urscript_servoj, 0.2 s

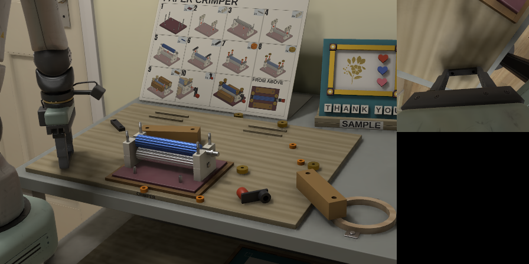R joints 7 19 22 140 -18 23 -91, 355 72 27, 0 0 -100, -86 -52 0, 67. Torso joints 470. Camera -659 -831 611, 81 45 -38, 47 -88 -5
servoj([0.1215, 0.3330, 0.3771, 2.4478, -0.3160, 0.3978, -1.5844])
rq_move(99)
set_torso([0.470])

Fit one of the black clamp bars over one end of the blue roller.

servoj([0.2277, 0.2560, 0.4209, 2.4328, -0.2264, 0.4810, -1.6667])
rq_move(110)
